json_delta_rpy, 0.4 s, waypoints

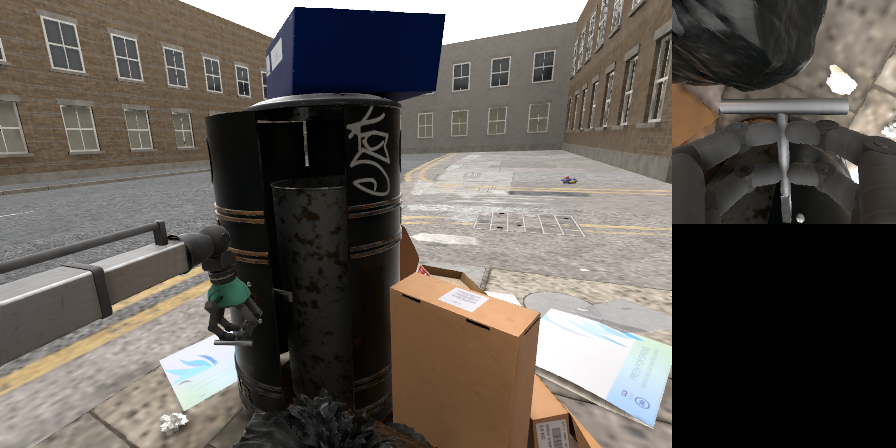R 824 42 508, 6 -12 -99, -37 92 -13, 3, tips 18 -10 130, 18 9 130, -18 10 129, -18 -9 130. Camera 309 -518 951, 85 46 -24, 47 -88 -4

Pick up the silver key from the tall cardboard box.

{"arm": {"position": {"x": 53.5, "y": 75.5, "z": 0.5}, "rotation": {"roll": -1.4, "pitch": 0.2, "yaw": -17.7}, "grip": 0.00, "thumb": {"thumb_x": 0.0, "thumb_y": 4.0, "thumb_z": -2.0}, "index": {"index_x": 0.0, "index_y": -11.0, "index_z": -8.0}, "middle": {"middle_x": 0.0, "middle_y": -12.0, "middle_z": -8.5}, "ring": {"ring_x": 0.0, "ring_y": 9.0, "ring_z": -4.0}}}
